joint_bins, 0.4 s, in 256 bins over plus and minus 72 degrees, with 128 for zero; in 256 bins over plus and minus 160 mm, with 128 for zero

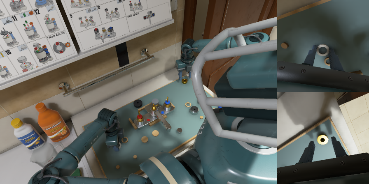R joints 94 38 -114 69 -79 72 -133, 568 -289 887, 0 0 -100, -33 -94 0, 47. L joints 79 55 -96 111 -101 79 -62, 414 234 862, 0 0 -100, 87 -50 0, 34. Torso joints 396. Base. Camera -57 310 1661, 63 -29 -72, -50 -86 -9

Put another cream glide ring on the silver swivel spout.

124 127 128 125 127 125 127 110 136 123 133 130 136 138 119 0 128 128 128 128
